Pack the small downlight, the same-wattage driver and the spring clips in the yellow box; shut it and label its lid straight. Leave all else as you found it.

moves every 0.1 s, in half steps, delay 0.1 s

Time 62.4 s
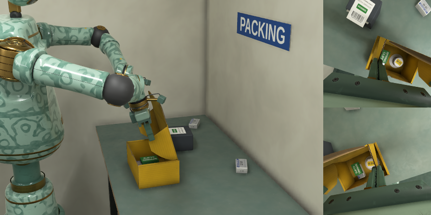C519 R487651606532595507508505400002e468581533 L476651652532594509539495408002e430571708

R473544490512502453500e482552490 L469546494509498457500
R475546491512502453500 L471548494509498455500e486580489
R481546494512502453500 L476548495509498455500e469602492
R485542495511502457500 L480546496508498459500e453612492
R490534498509502465500e463564501 L486538499507500467500e450596494
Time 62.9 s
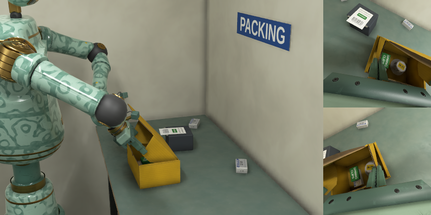C519 R481663604567573516511511401002e463595530 L470663651567572518536489407002e427589706

R493524496508502473528e464558495 L488528500505500475528e456570497
R497512493e475536491 L491516504e469542504
R498502489501502494500e490512490 L493504507e475520511
R490492488 L486492507498500500500e474514517
R481484484500500500500 L476484505e467518520
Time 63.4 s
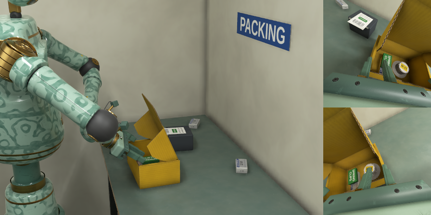C519 R480667603578560518513514402030e456606529 L468667651577561520534487407030e417605706

R471476484 L467476501e461524519
R467472483e482510476 L462472498e458526516
R472476486e479516475 L467474499e463522511
R480482490e479516481 L478482499e474516507
R489490494 L488492500
